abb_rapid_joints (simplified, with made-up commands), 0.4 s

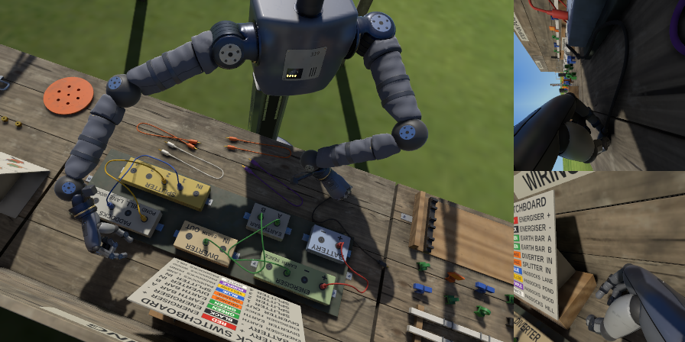R joints 16 72 -21 54 142 -52 -24, 529 -590 151, 30 71 -64, 94 -34 6, 16, tips 15 25 125, 15 69 126, 6 43 74, -10 40 66, -21 39 60. L joints 80 7 -132 102 52 -104 109, 415 163 14, -16 66 -73, -97 -24 -1, 0, tips 15 -37 124, 15 -60 126, 6 -44 72, -10 -40 64, -21 -39 57. Torso joints 793. Base. Camera 765 -330 1081, -41 16 -90, 19 98 9
T_ROB_R: MoveAbsJ [15.9,72.1,-20.7,53.8,141.9,-51.6,-23.7], v10, fine, tool0;
T_ROB_R: g_MoveTo 15.8;
T_ROB_R: Set_thumb [14.8,25.3,124.7];
T_ROB_R: Set_index [15.3,69.0,125.5];
T_ROB_R: Set_middle [6.1,43.3,74.4];
T_ROB_R: Set_ring [-9.9,40.2,65.8];
T_ROB_R: Set_little [-21.3,39.4,59.5];
T_ROB_L: MoveAbsJ [80.4,7.4,-131.9,102.5,52.3,-104.2,109.3], v10, fine, tool0;
T_ROB_L: g_MoveTo 0.3;
T_ROB_L: Set_thumb [14.8,-36.7,124.2];
T_ROB_L: Set_index [15.4,-60.3,126.2];
T_ROB_L: Set_middle [6.3,-43.5,71.5];
T_ROB_L: Set_ring [-9.8,-40.5,63.5];
T_ROB_L: Set_little [-20.9,-39.2,56.6];
Set_torso [792.6];
Set_base [0.0,0.0,0.0];

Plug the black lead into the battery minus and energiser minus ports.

T_ROB_R: g_MoveTo 16.1;
T_ROB_R: Set_thumb [15.0,25.4,124.8];
T_ROB_R: Set_index [15.2,68.6,125.5];
T_ROB_R: Set_middle [6.0,43.4,74.6];
T_ROB_R: Set_ring [-9.9,40.1,65.8];
T_ROB_R: Set_little [-21.0,39.5,59.7];
T_ROB_L: MoveAbsJ [83.9,9.2,-129.4,106.9,54.4,-106.5,108.5], v80, fine, tool0;
T_ROB_L: g_MoveTo 0.0;
T_ROB_L: Set_thumb [15.8,-47.4,120.8];
T_ROB_L: Set_index [17.2,-47.0,121.6];
T_ROB_L: Set_middle [6.4,-43.7,66.7];
T_ROB_L: Set_ring [-9.8,-40.5,59.6];
T_ROB_L: Set_little [-20.9,-39.6,53.8];
